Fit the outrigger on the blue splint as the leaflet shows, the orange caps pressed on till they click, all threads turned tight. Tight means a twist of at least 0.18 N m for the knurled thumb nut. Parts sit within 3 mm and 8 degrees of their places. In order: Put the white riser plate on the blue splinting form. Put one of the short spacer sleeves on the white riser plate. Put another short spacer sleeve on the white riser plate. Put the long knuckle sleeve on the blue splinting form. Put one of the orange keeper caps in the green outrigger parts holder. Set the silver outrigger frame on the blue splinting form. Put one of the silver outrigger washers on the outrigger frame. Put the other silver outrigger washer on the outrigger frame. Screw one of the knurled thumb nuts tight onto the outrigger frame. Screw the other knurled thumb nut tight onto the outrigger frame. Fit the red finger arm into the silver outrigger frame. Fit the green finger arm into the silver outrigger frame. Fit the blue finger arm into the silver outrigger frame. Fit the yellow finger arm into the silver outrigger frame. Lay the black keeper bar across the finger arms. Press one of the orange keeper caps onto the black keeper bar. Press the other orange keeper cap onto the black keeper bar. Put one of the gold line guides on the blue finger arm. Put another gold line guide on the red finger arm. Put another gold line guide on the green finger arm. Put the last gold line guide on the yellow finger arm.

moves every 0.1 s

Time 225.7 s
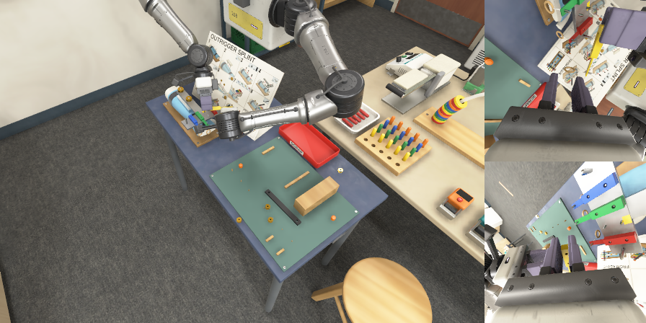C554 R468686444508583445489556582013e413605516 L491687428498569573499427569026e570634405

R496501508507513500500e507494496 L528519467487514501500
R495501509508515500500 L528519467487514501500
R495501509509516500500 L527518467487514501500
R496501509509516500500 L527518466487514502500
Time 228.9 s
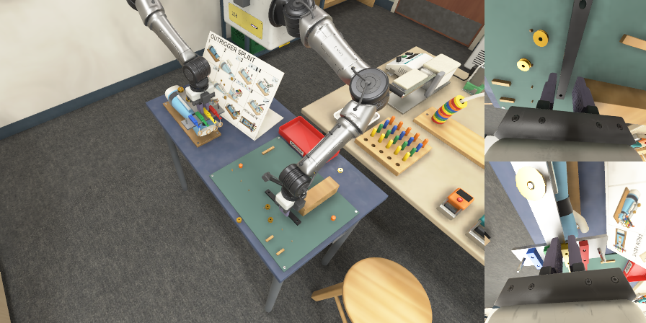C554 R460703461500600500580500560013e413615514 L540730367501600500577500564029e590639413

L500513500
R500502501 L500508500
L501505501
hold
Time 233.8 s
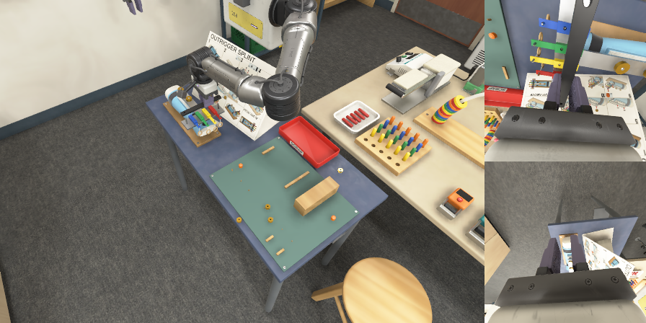C554 R387652554500600500575500566020e395609635 L466691458500600500440500580017e528638405

L501514500502500497500
L501514501
L500511500
L500510500
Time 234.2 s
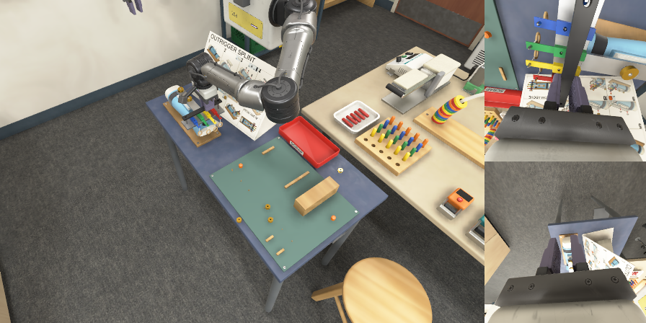C554 R387652554500600500575500566020e395609635 L466697458503600502440500580017e528641406

L501511500
L500510500
L500508500
L500504500
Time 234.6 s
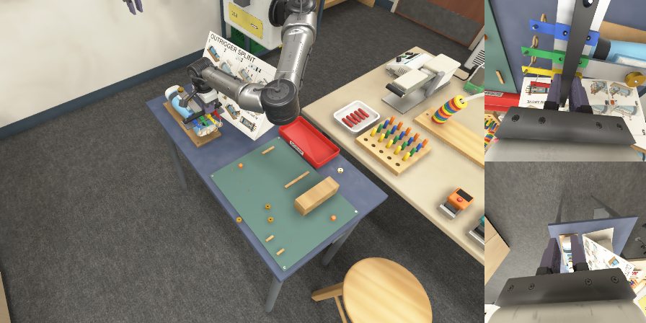C554 R387652554500600500575500566020e395609635 L466701458502600502440500580017e528644406

L501503501501500499500
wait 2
L501502501501500498510
L501502500501500498507
hold
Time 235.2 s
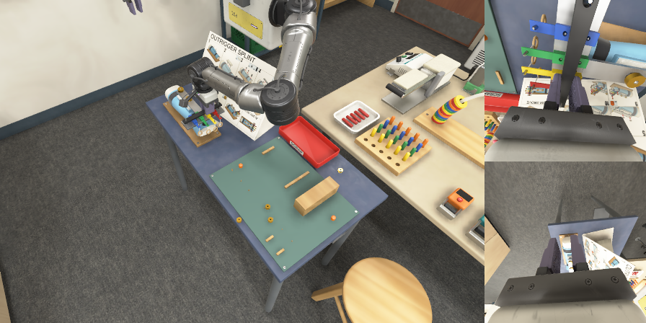C554 R387653554500600500575500566020e395609635 L466701458502600501440500580020e528644406

hold
hold
hold
hold
hold
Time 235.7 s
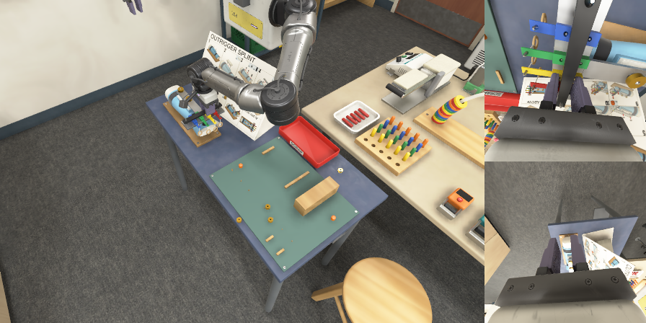C554 R387652554500600500575500566020e395609635 L466701458503600502440500580024e528644406

hold
L501492500500500500503
L503484497
L511481485
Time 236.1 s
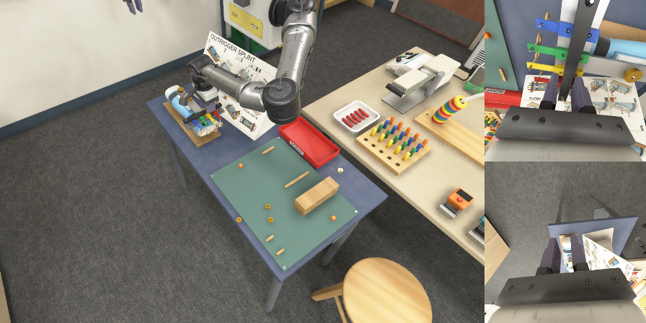C554 R387652554500600500575500566020e395609635 L467697457503600502440500580027e529642406

L519484473
L525493465500501501500e545488492
L528502463e548492495
L527513464499500501500e546498498
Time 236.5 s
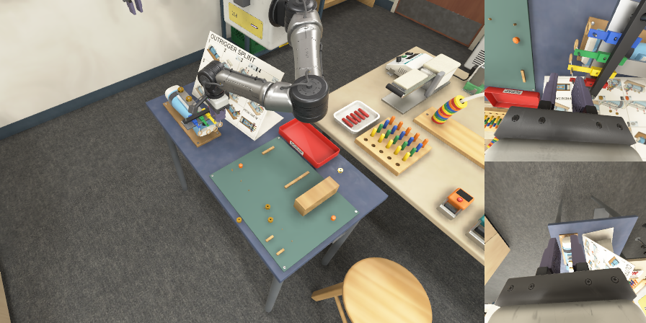C554 R387653554500600500575500566020e395609635 L478695442502600502441499581027e547637403

L524522466
L523528469
L522531470
L521533471499501501500
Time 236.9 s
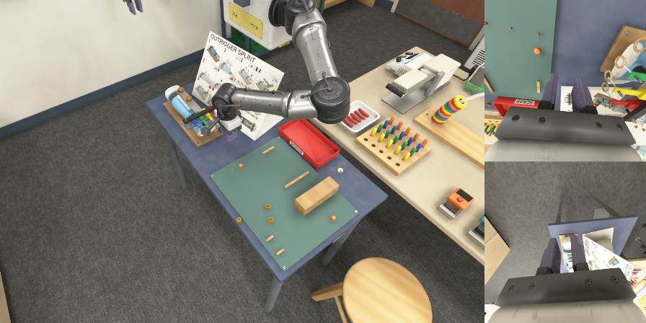C554 R387652554500600500575500566020e395609635 L489708428501600502441500581027e562640404

L520534473
L519532475
L516529477
L512522482499500501500
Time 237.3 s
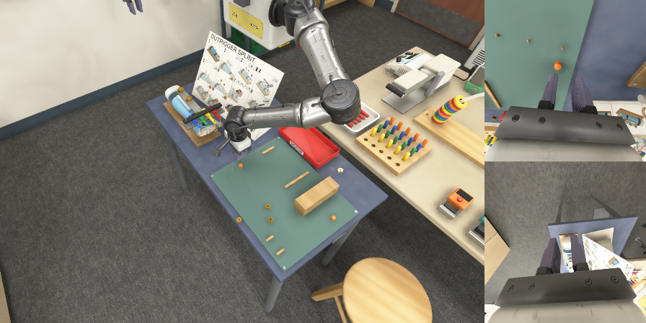C554 R387652554500600500575500566020e395609635 L497721418500600501442500581027e571643406

L508515488
L504508494
hold
hold
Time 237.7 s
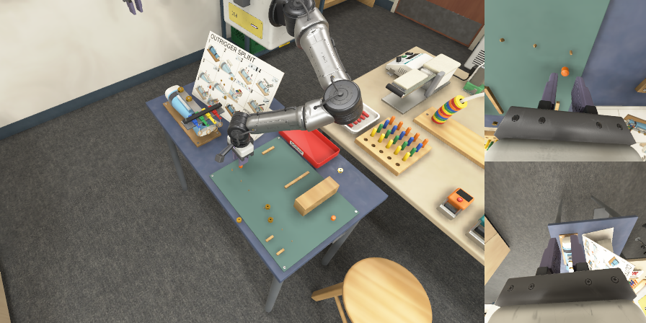C554 R387652554500600500575500566020e395609635 L498724415500600500442500581027e572644407

L500508500
L500516500
L500518501
L500517501e493504499
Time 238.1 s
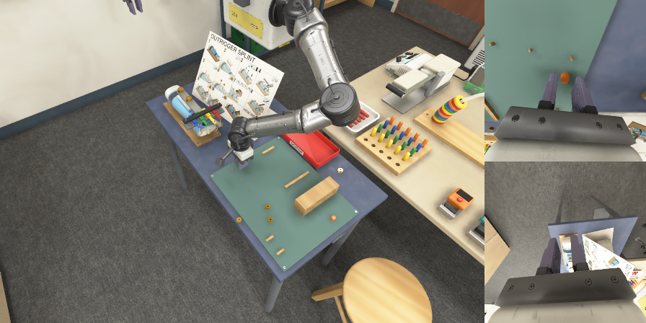C554 R387652554500600500575500566020e395609635 L498729416500600500442500581027e571646407

L500513500
R500500500 L500508500
L500505500
L500502500
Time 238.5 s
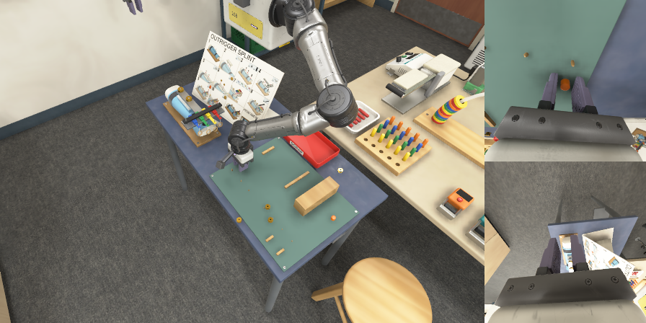C554 R387653554500600500575500566020e395609635 L498734416500600500442500581027e569647407

hold
hold
L500500500500500500473
hold
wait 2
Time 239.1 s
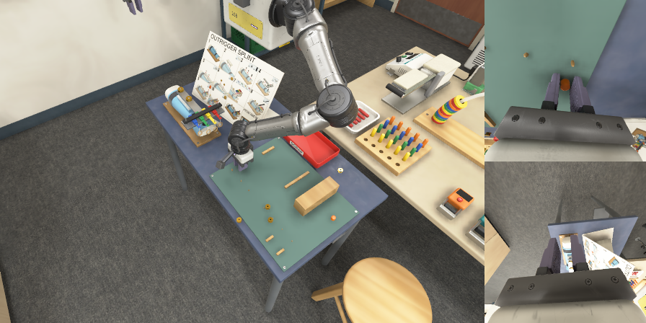C554 R387653554500600500575500566020e395609635 L498734416500600500442500581016e569647407

hold
hold
hold
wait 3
L498490501
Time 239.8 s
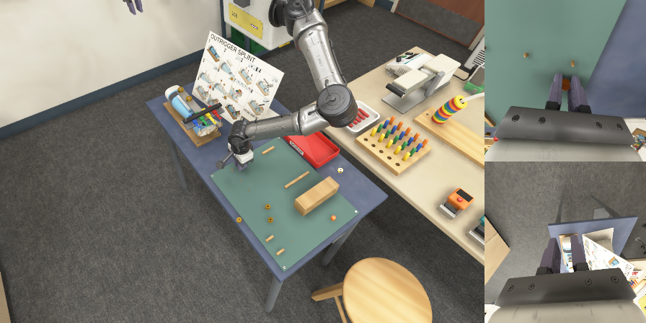C554 R387653554500600500575500566020e395609635 L498733416500600500442500581014e569647407

L495479503
L486470508
L477465513
L469462517
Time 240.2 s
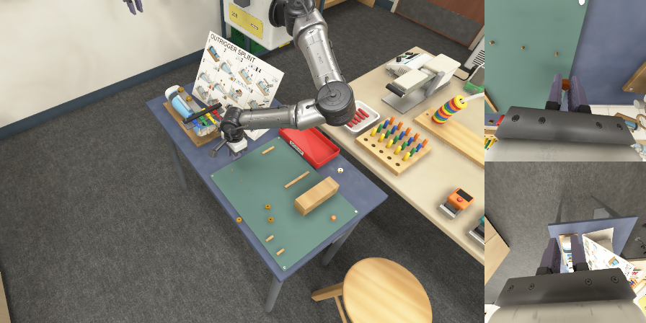C554 R387653554500600500575500566020e395609635 L491720420500600500442500581014e567644406

L467462518
L467463518500499500500e469489495
L468464518
L467465519
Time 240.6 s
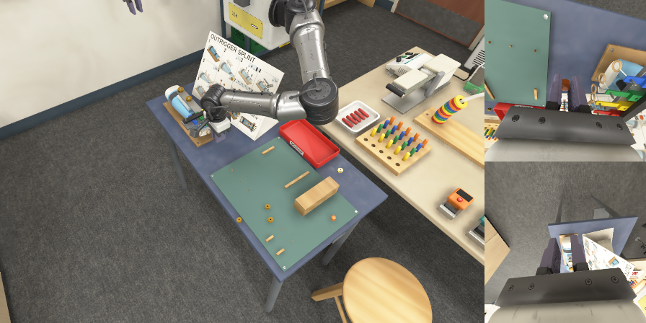C554 R387653554500600500575500566020e395609635 L476703427500600500441500581014e554640403

L465467520
L461473522
L458481523
L458488524e453497507
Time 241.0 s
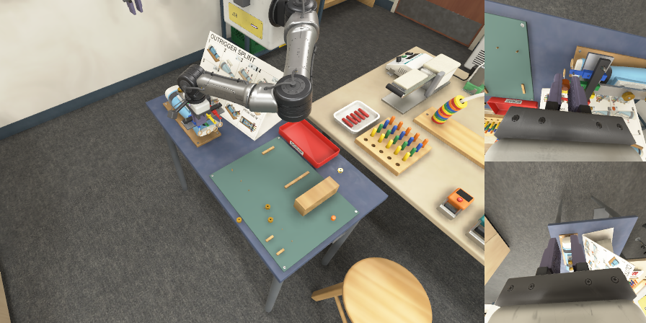C554 R387653554500600500575500566020e395609635 L459693437500600500441500581014e536638404

L460492523e455495509
L469495517
L480497511
L491499505
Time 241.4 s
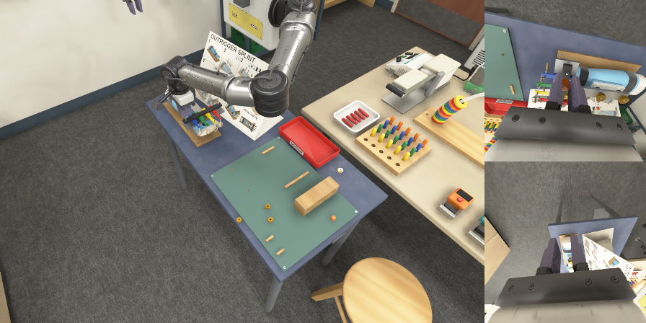C554 R387652554500600500575500566020e395609635 L447691443500600500441500581014e520636407

hold
L500500500
hold
L500501500
L500507500
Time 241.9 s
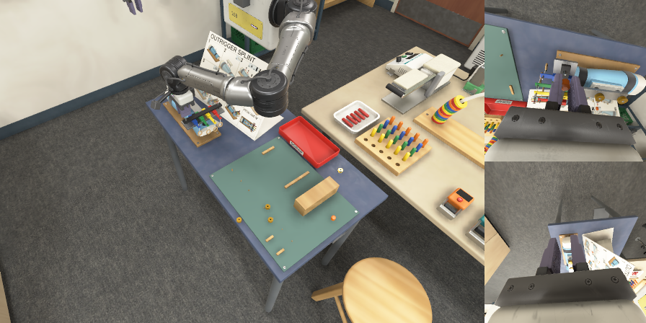C554 R387653554500600500575500566020e395609635 L446691444500600500441500581014e520637407

L500512500
L500512501
L500510500
L500508500
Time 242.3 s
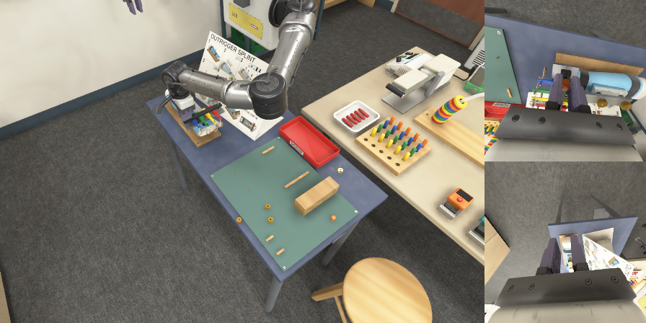C554 R387653554500600500575500566020e395609635 L446696444500600500441500581014e519639408

L500506500
L500505500
L500505500
L500505500
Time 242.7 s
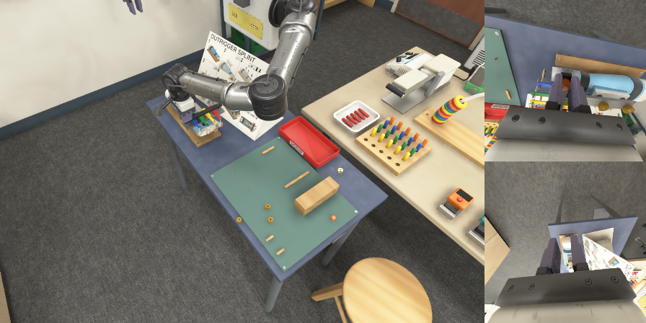C554 R387652554500600500575500566020e395609635 L446698444500600500441500581014e519641408

L500505500
L500506500
L500508500
hold
hold
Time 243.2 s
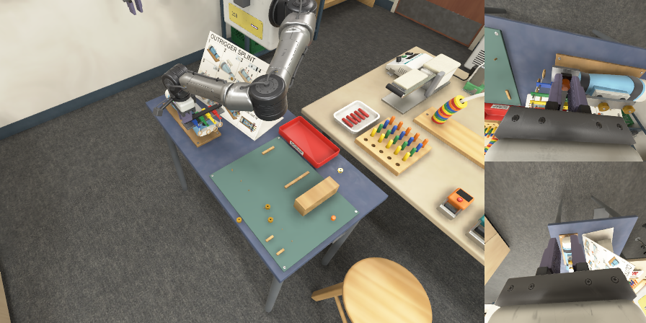C554 R387653554500600500575500566020e395609635 L446698444500600500441500581014e519641408

hold
L500504500
L500501500
L500500500
L500498500
hold
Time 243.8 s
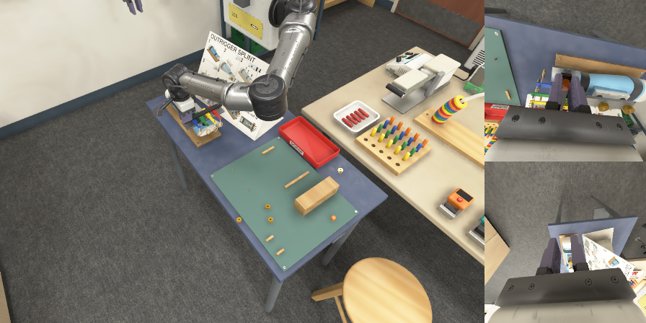C554 R387653554500600500575500566020e395609635 L446698444500600500441500581014e519641408

hold
L500498500500500500510
L500498500500500500507
hold
hold
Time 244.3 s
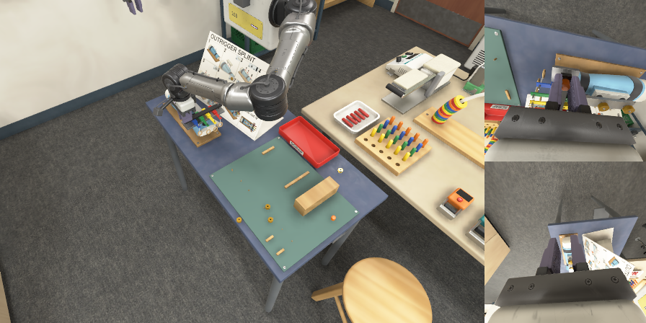C554 R387652554500600500575500566020e395609635 L446698444499600500441499581018e519641408

hold
hold
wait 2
L502491499500500499506
L506483496
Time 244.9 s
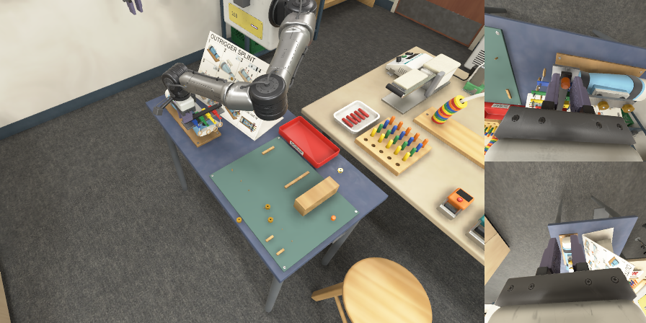C554 R387653554500600500575500566020e395609635 L447696444500600500441500581021e520640408

L519484487
L532491479e537492489
L540498474e546493489
L542504473e548498492
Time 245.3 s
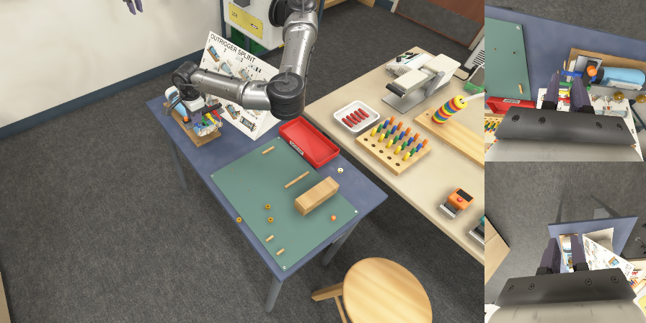C554 R387652554500600500575500566020e395609636 L459692436500600500441500581022e534636404

L543508473500500500500e549499495
L543509473
L542509473
L543510473
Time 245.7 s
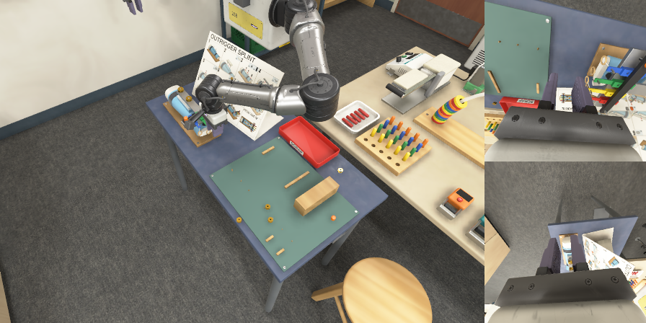C554 R387653554500600500575500566020e395609636 L478695424500600500441500581027e556636403

L542509473
L542509472
L542509472
L542509473
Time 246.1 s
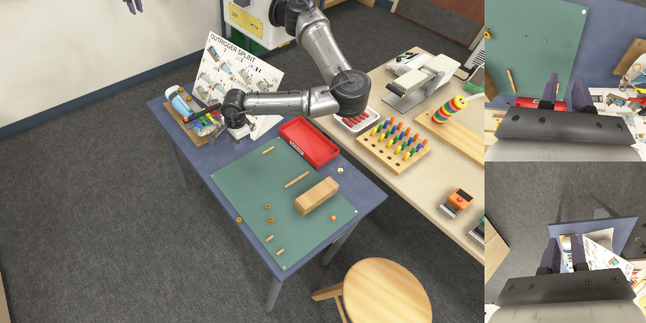C554 R387653554500600500575500566020e395609636 L497699412500600500441500581027e577636407

L543510473
L542510473
L542509473
L542509473
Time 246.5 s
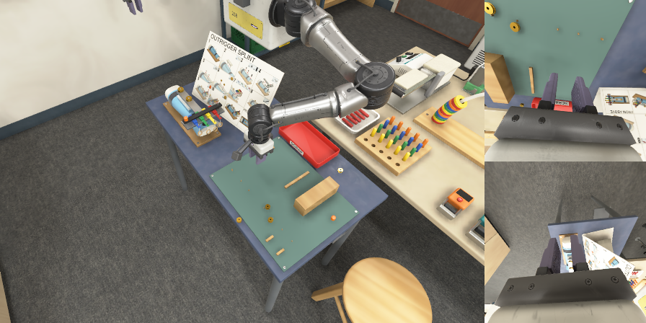C554 R387653554500600500575500566020e395609636 L516704401500600500441500581027e593634414

L542509473
L543509472
L543509472
L542509473
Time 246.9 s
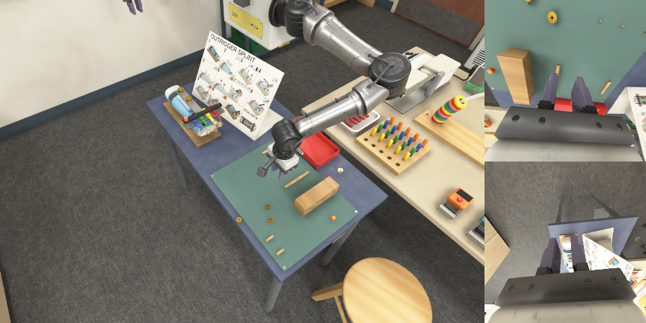C554 R387653554500600500575500566020e395609636 L535708389500600500441500581027e604631420

L542509473
L542509473
L543509472
L543510473
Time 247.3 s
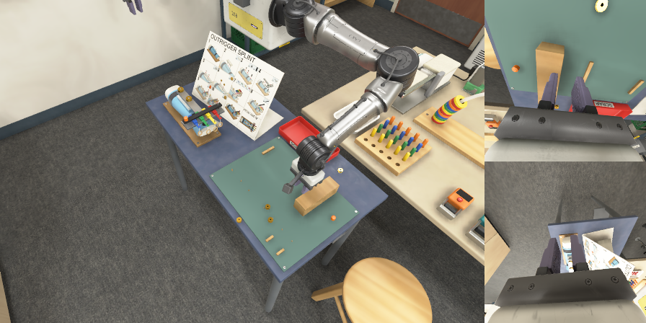C554 R387653554500600500575500566020e395609635 L554712377500600500441500581027e609629425

L541512474500501500500
L540514474
L537518475
L533520478
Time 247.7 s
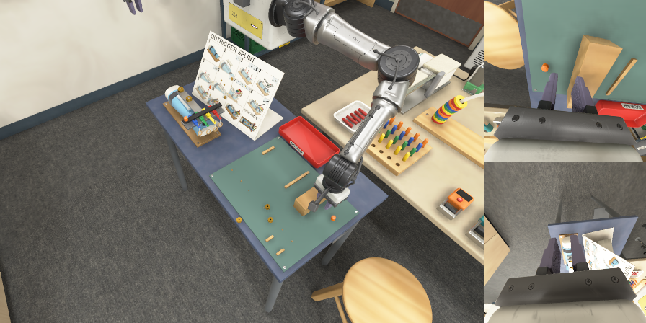C554 R387653554500600500575500566020e395609635 L571718366499600501441499581027e609629425

L525517484
L516512490
L508507495
hold
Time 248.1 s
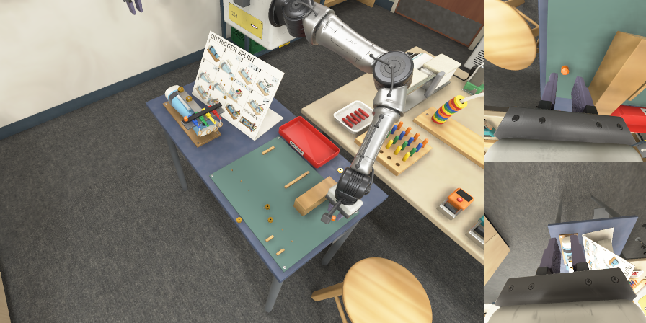C554 R387653554500600500575500566020e395609635 L580724361500600500441499581027e607631423

hold
hold
hold
L499508500
L499517500
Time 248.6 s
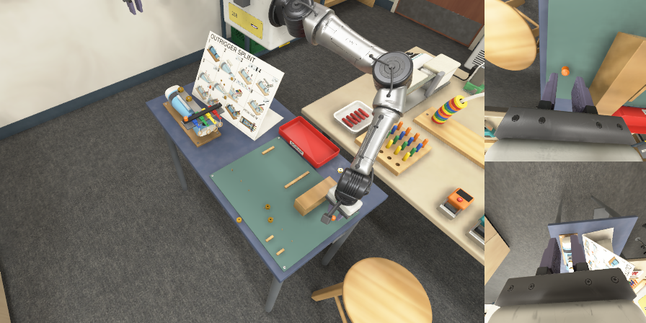C554 R387653554500600500575500566020e395609635 L579725361500600500441500581027e606632422

L499519500
L500517500
L501513500
L500509500
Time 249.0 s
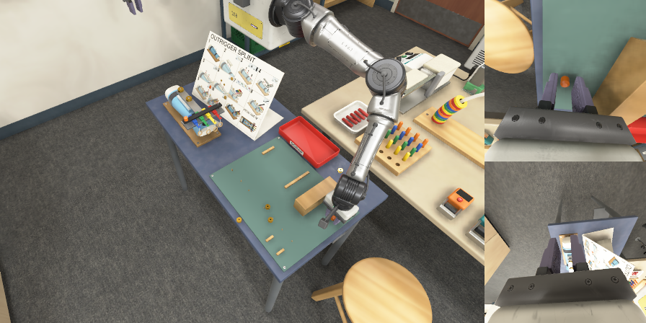C554 R387653554500600500575500566020e395609635 L579733361500600500441500581027e603635420

L500505500
hold
hold
hold
L500499500500500500473
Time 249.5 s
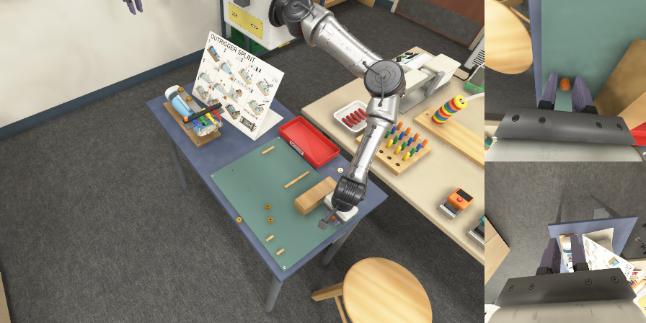C554 R387653554500600500575500566020e395609635 L579734361500600500441500581027e602635420

hold
hold
hold
hold
hold
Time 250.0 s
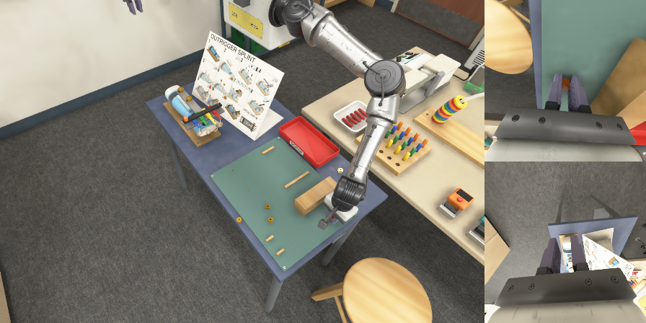C554 R387653554500600500575500566020e395609635 L579734361500600500441500581014e602635420

hold
hold
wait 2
L498491502
L495480504
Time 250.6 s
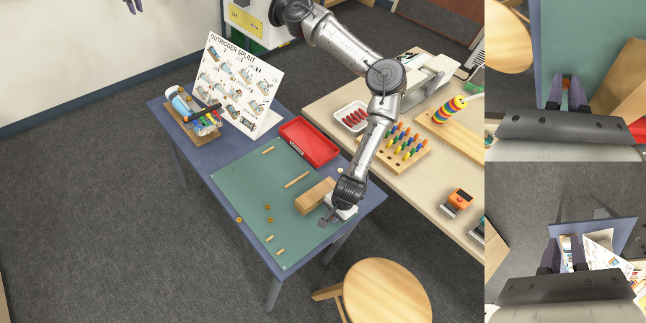C554 R387652554500600500575500566020e395609635 L579731362500600500441500581014e603635420

L489469511
L482465519
L475468527
L469475532
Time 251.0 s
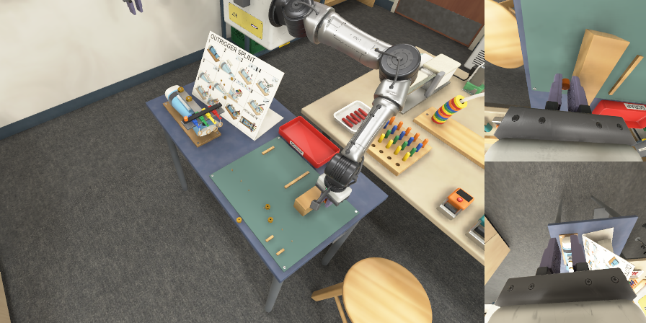C554 R387653554500600500575500566020e395609635 L570717371500600500441500581014e610628426

L465481535
L464485537
L464488538
L464489537
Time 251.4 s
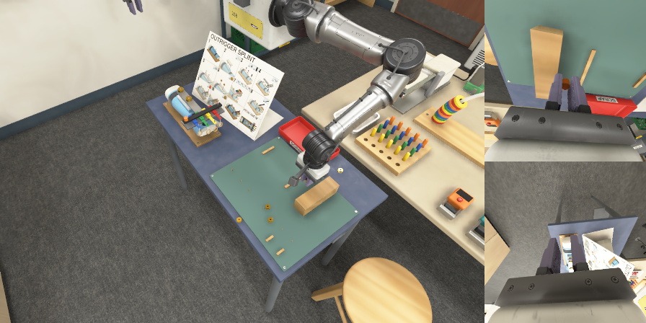C554 R387653554500600500575500566020e395609635 L554710386500600500441500581014e613626428

L463490537
L464491537
L464491538500499500500
L463490538
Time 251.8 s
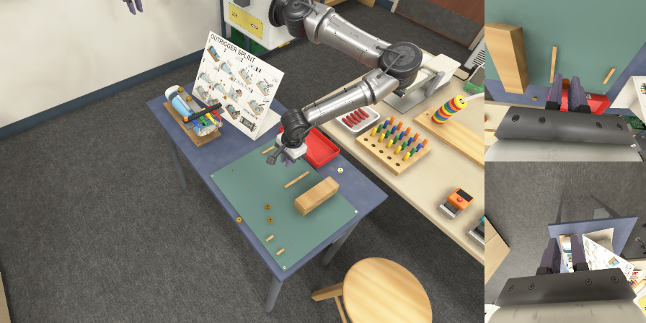C554 R387653554500600500575500566020e395609635 L538706403500600499441501580014e610627426

L463490537
L464490537
L464490537
L464491538
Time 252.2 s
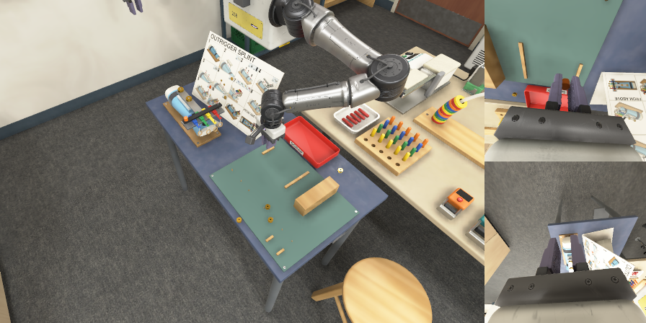C554 R387653554500600500575500566020e395609635 L522701419500600500441500580014e602632419

L464491537e467511480
L464490537
L463489537
L464491538
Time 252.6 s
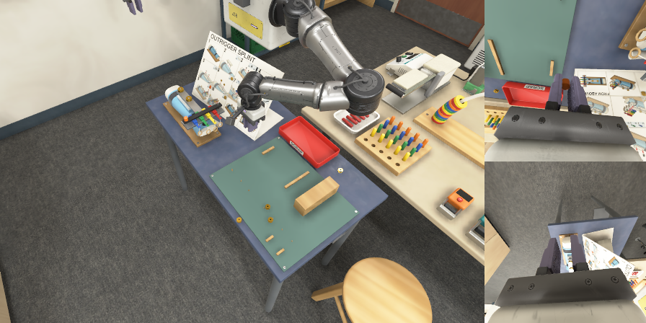C554 R387653554500600500575500566020e395609635 L505697435500600499441501580014e585638410

L464491538
L464490537
L464490537e439509491
L464491537
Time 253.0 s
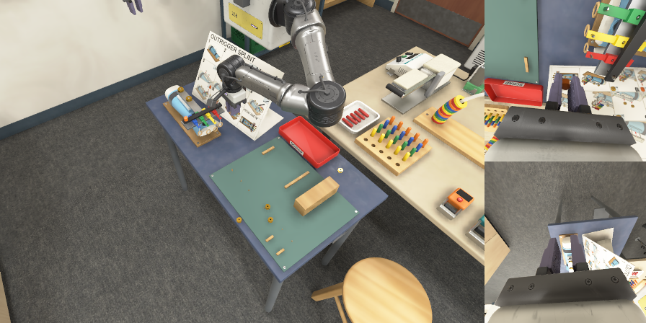C554 R387653554500600500575500566020e395609635 L489693451500600500441500580014e559643404

L465492536
L468494534
L476497525
L484499517
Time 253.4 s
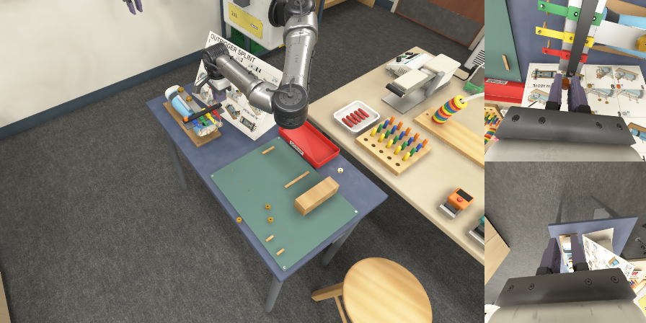C554 R387652554500600500575500566020e395609635 L477691464500600500441500580014e535647405

L492499508
hold
L500500500
hold
L500501500
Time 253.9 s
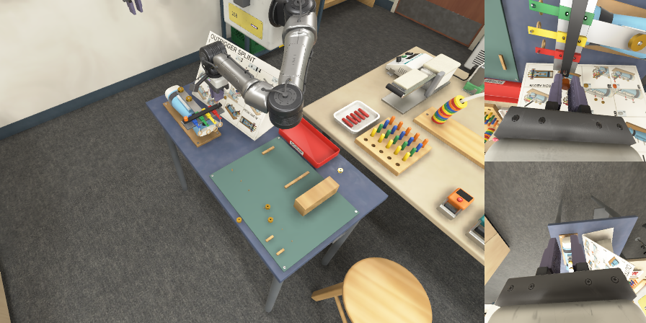C554 R387653554500600500575500566020e395609635 L475690465500600500441500580014e532647406

L500506500
L500512499
L500512499
L500510500
